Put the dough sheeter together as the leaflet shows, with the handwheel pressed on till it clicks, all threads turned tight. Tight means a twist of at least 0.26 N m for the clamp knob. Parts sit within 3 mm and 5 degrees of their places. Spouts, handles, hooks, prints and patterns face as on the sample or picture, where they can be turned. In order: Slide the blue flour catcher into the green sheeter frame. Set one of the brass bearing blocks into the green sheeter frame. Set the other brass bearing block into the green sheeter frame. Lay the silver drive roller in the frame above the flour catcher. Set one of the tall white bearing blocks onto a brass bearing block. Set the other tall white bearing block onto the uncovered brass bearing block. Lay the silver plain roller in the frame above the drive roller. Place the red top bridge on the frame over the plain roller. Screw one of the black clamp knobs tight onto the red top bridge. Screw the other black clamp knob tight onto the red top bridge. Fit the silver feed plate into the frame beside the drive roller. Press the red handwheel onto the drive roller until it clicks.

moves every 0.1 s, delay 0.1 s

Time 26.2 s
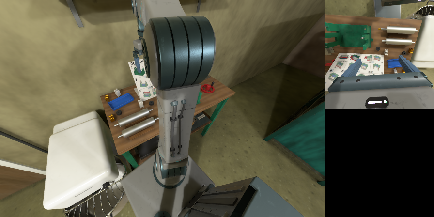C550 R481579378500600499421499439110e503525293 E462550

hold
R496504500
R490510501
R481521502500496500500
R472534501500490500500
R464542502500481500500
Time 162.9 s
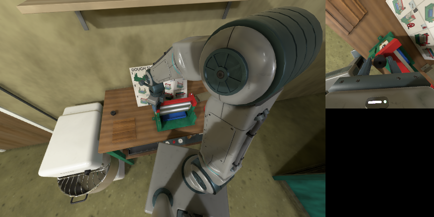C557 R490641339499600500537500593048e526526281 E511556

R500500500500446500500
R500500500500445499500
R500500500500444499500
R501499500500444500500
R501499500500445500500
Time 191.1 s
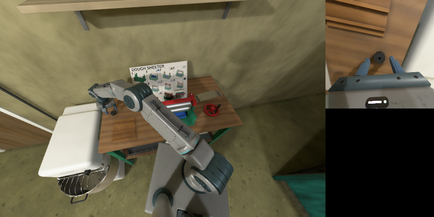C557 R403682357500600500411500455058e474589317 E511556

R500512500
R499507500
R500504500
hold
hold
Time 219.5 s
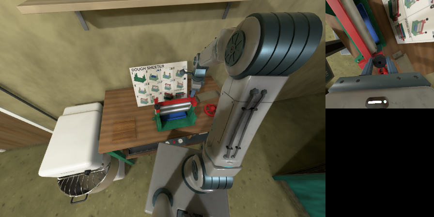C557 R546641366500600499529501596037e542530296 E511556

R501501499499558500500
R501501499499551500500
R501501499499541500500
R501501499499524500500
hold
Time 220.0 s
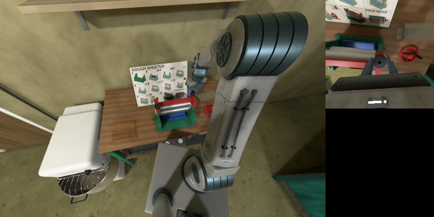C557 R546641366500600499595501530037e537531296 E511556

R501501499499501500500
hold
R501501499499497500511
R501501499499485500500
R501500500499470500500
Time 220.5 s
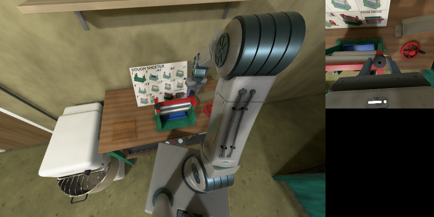C557 R546641366500600499596501526048e537531296 E511556

R500499500500457500500
R500499500500448500500
R500500500500445500500
R500500501500445500500
R500500500500445500500
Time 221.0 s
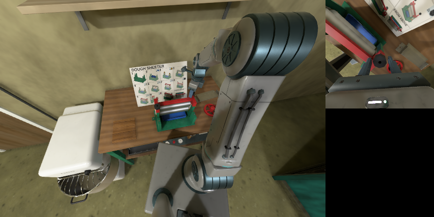C557 R546641366500600499542501591048e540531296 E511556

R500500500500445500500
R500500500500445500500
R500500500500444500500
R500500500500444500500
R501500500500445500500
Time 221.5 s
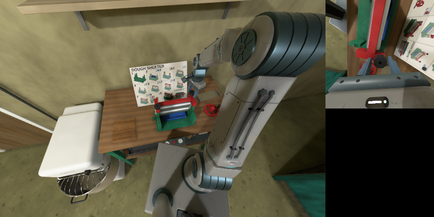C557 R546641366500600500443500582048e545530295 E511556

R500500500499445500500
R500500500499445500500
R500500500500445500500
R500500500500445500500
R500500500500444500500e514501500
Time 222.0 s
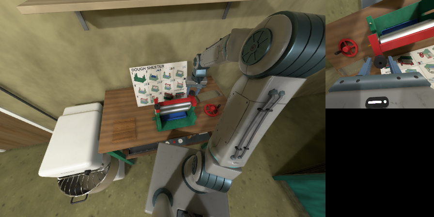C557 R546641366500600500400500494048e550531295 E511556

R500500500500444500500
R501500500500445500500
R500500500500445500500
R499500500500445500500
R500500500500445500500
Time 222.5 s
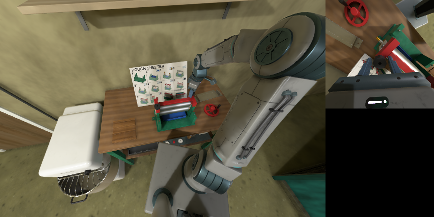C557 R546641366499600500454499411048e556532295 E511556

R500499500500445500500
R500499500500445500500
R500500500500445500500
R500500500500446500500
R500500500500453500500
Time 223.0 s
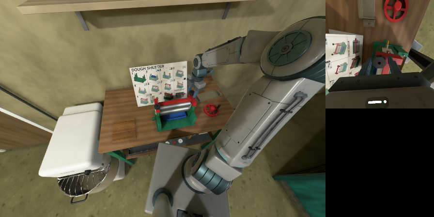C557 R546641366499600499553500415048e563533296 E511556

R500500500500462500500e515506501
R500500500500478500500
hold
hold
R500500500500515500482
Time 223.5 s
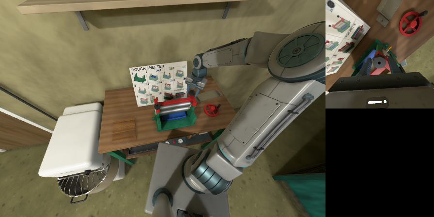C557 R546641366499600499585500447048e569535296 E511556

R501500500500531500500
R500500499500544500500
R501500499500552500500
R501500499499555500500
R501500499499556499500
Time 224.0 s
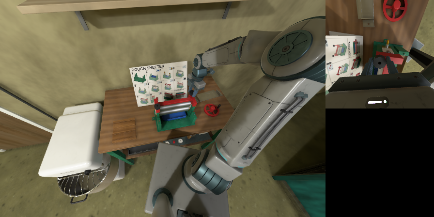C557 R546641366499600499531500405037e564533296 E511556

R501500499499556499500
R501500499499556499500
R501500499499555500500
R501500499499555500500
R501500499499556500500
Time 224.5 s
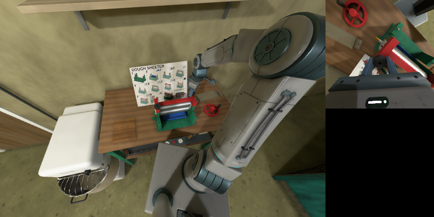C557 R546641366499600500434499425037e556531295 E511556

R501500499499556500500
R501500500499555500500
R501500500499555500500
R501500500499555500500
R501500500499556500500
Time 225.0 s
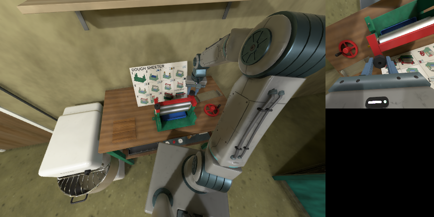C557 R546641366500600500402500518037e550531295 E511556

R501500500499556500500
R501500500499555500500
R501500500499555500500
R501500500499556501500
R501500500499557500504
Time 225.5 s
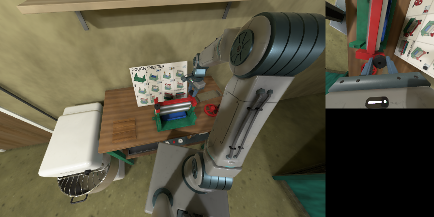C557 R546641366500600499465501594037e544531296 E511556

R501500500500495500500
hold
hold
hold
hold
R501500500500500500500
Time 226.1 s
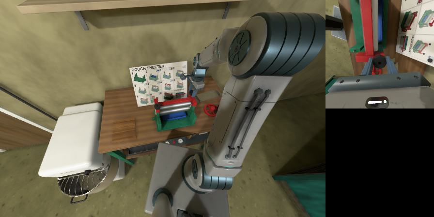C557 R546641366499600499472501596037e544531296 E511556

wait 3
R500500500500500500511
hold
R500500500500498500500
R500500500
hold
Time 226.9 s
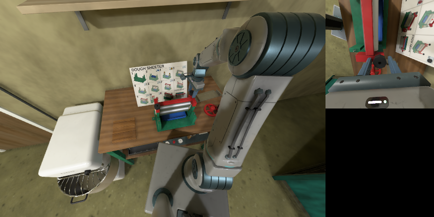C557 R545641367499600499471500596048e544531296 E511556

hold
R500493500
R501487500
R508485502500499500500
R517488506500496500500
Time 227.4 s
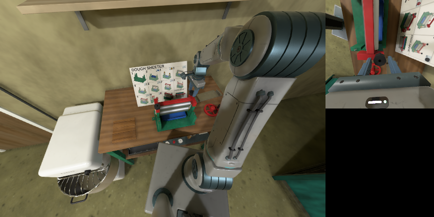C557 R546638367499600499470500596048e544530294 E511556

R531496513500487500500
R541505520500477500500
R547516526499470500500
R547525530500466499500
R547529531501464500500
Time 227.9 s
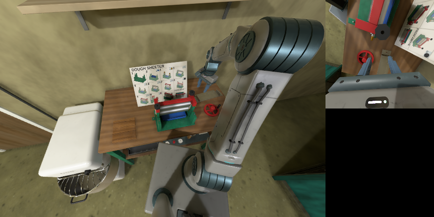C557 R565640376499600499438501578048e551534301 E511556

R547529531501464500500
R548528531500465500500
R547528532500465500500
R546529532501465500500
R546529531501465499500
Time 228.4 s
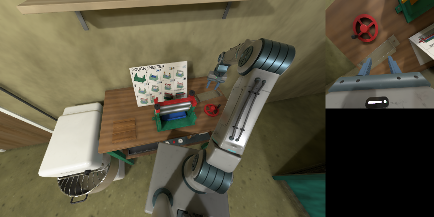C557 R591656393499600499403499523048e569551319 E511556

R546528531501466499500
R545528531501468500500
R540526527501477500500
R532523522501488499500
R518520514500495499500
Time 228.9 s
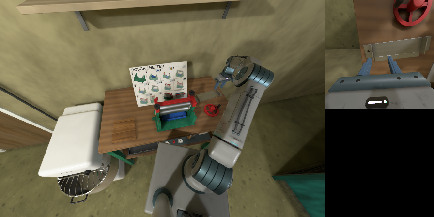C557 R614671408498600500404498471048e586578330 E511556

R508518507
R503514503
R501509501
R499505500
hold
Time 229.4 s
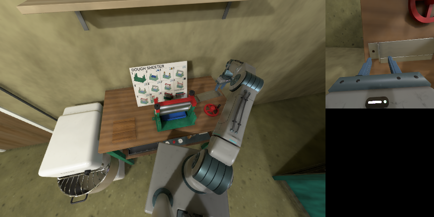C557 R618678411499600499405499469048e588590334 E511556

hold
hold
R500501501500500500482
R500503502
R500507504499501500500
R500510504499501499500
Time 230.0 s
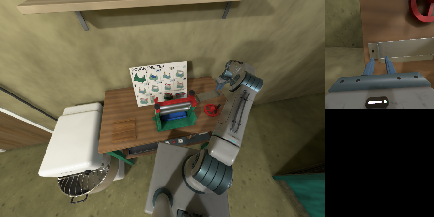C557 R618679412499600499405499469030e588591335 E511556

R499516504499500499500
R500519502
R500516500
R501510500
R500505500
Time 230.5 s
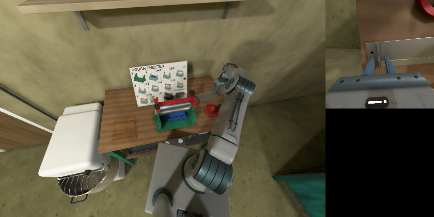C557 R618687413500600498405499470030e587598337 E511556

R500502500
hold
hold
R500500499500500500470
hold
R500500500
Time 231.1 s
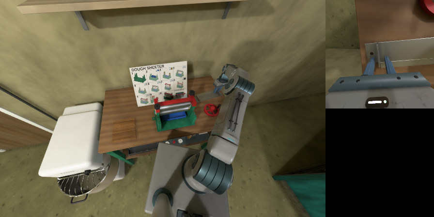C557 R618688413500600498405499470016e587599337 E511556

hold
hold
hold
R500493500
R500483498
R499467493
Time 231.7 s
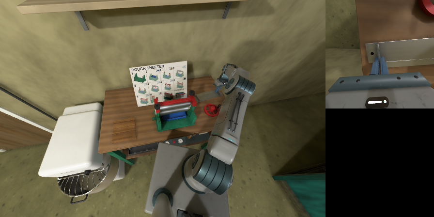C557 R618686413500600498405500469003e587598337 E511556

R498456486
R497448478
R496446472500501501500
R496444469
R496445468499502501500e497452468
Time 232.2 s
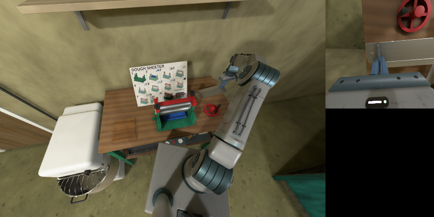C557 R617662403500600499405500470003e587574328 E511556

R495445468e495456467
R493447468499502500500
R488452465500502500500
R481460461500502501500
R473471457499502501500
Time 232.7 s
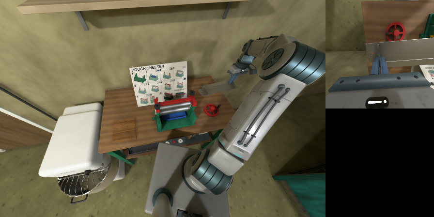C557 R612634385501600499404501473003e582550310 E511556

R466483455499502501500
R460494454499502501500
R457502455499502501500
R456508456499502501500
R455512457
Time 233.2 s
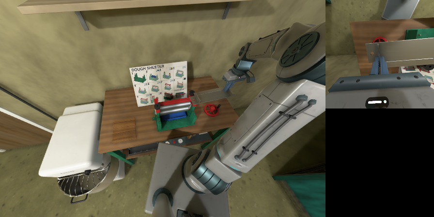C557 R592629361501600499403500477003e567532290 E511556

R455513458500501501500
R454514460500502501500
R452517464499502501500
R450520470499502501500
R450525479
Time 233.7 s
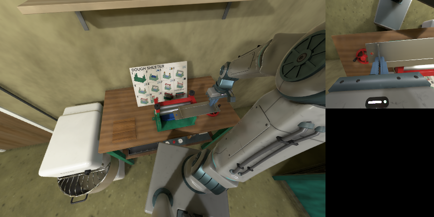C557 R567638340500600498402500481003e552524274 E511556

R452528487500501501500
R461526496
R471521502
R482515507
R490511510
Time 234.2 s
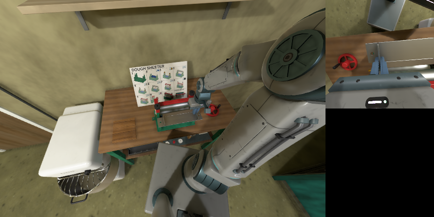C557 R546651335501600498402500482003e549525278 E511556

R496508512
R498506512
R499504508
R499503504
R500501502
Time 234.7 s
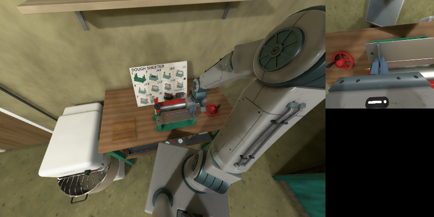C557 R544655341500600498402500482003e551527286 E511556

hold
hold
R500499500
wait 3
R500500500
R500502502
R500503503
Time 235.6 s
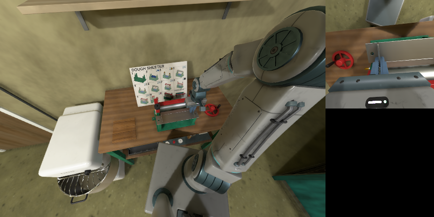C557 R544655341500600498402500482003e551528287 E511556

R500503504
R501503504500499501500
R501504504
R500504503
R500504503
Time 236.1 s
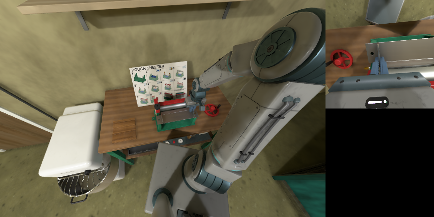C557 R545657343500600498402500481003e552529290 E511556

R500504502
R500505501
R500505500
R500500500
hold
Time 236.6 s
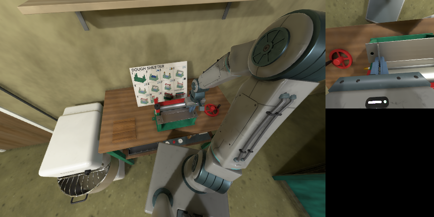C557 R545659344500600499402500481003e553530293 E511556

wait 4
R501500500
R502501500
R501501501
R499501501
hold
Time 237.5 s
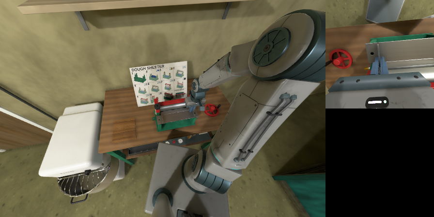C557 R545659344500600499402500481003e553530292 E511556

R498501500
R498501499
hold
R500501498
R501501499
hold
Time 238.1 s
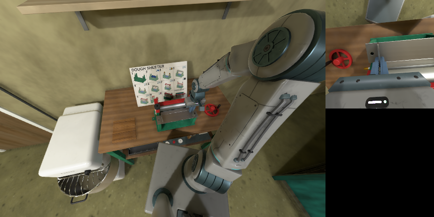C557 R545659344500600499402500481003e553530292 E511556

R501500501
hold
R499499500
hold
hold
R500500500
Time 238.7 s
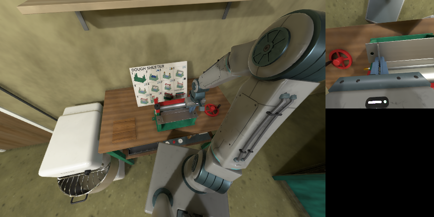C557 R545659344500600499402500481003e553530292 E511556

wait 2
R500501500
R500502500499500501500
R499503500
R499504501
R499505501
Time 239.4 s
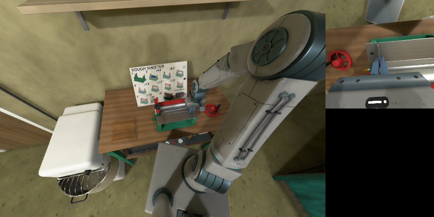C557 R545660344500600497402499481003e553530293 E511556

R500505501
R500505501
R499504501
R499502501
R500500500500500500500
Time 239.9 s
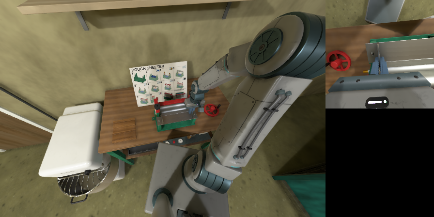C557 R545662344500600497402499481003e554531296 E511556

R500500501
R500500501500500501500
hold
hold
hold
R499500501500500500513
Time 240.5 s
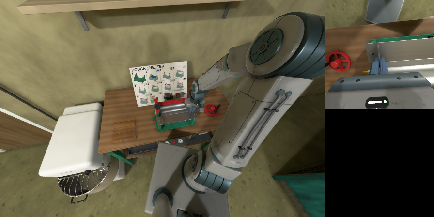C557 R545662344499600497402499481003e554531295 E511556

R499500501501500500500
hold
hold
R500492499500500500540
R501484499
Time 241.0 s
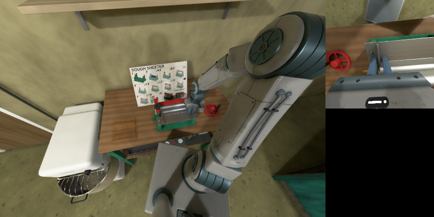C557 R545662344500600498402499481016e554531295 E511556

R506481498
R514483496500503500500
R528486492500513500500
R540489488499524500500
R543497492499532500500
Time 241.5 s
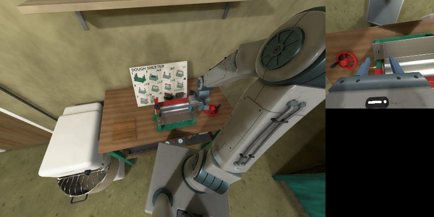C557 R551654342500600498401499489056e553527286 E511556

R541506501500536499500
R537512513500537499500
R534514522500538499500
R533516528500538499500
R533517529500537499500
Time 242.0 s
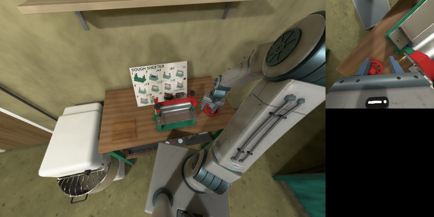C557 R572656345499600498415500553056e559530291 E511556

R532516529500537498500
R530516529500536498500
R529516528500530499500
R528516526501522499500
R520516518501512499500
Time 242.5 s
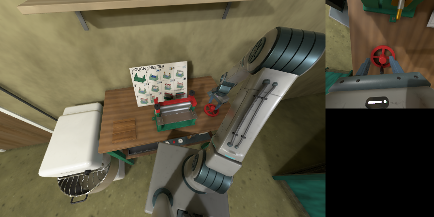C557 R589665360500600497465503594056e566541308 E511556

R509515510
R502513504
R501510501
R500506500
hold
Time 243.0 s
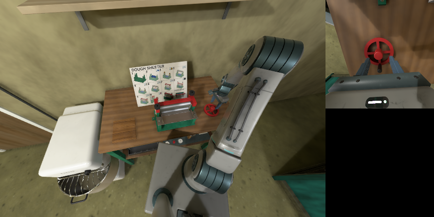C557 R595673366500600498475502597056e569548315 E511556

hold
hold
hold
R500502499
R500506498501501501500
R501512497
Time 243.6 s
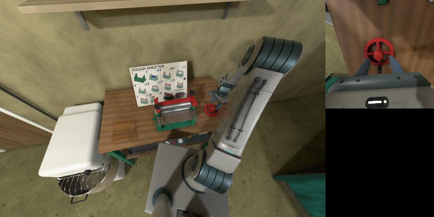C557 R595674366500600498475502597056e569548316 E511556

R501516497501501501500
R500521498
R500522499
R500518500
R500511500
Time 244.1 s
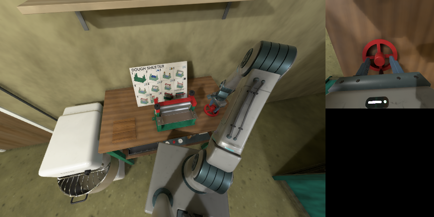C557 R595683365499600499477501597056e572553319 E511556

R500505499
hold
R500500500
hold
R500500500500500500460
R500500500500500500460
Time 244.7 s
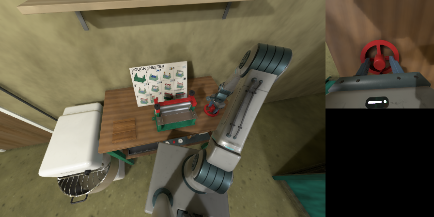C557 R595686365499600499477501597056e573555321 E511556

R500500500500500500460
R500500500500500500490
R500500500500500500490
R500500500500500500490
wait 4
R499493500
R497487500500500502500
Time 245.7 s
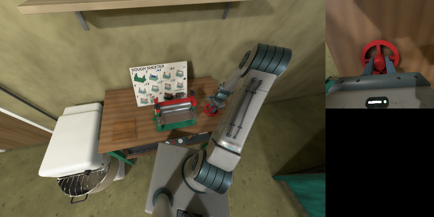C557 R595686365499600499477501597031e573555321 E511556

R491484499497500513500
R486484498495501524500e540507484
R485485499494502531500
R484485499493502534500
R482484500493501535500
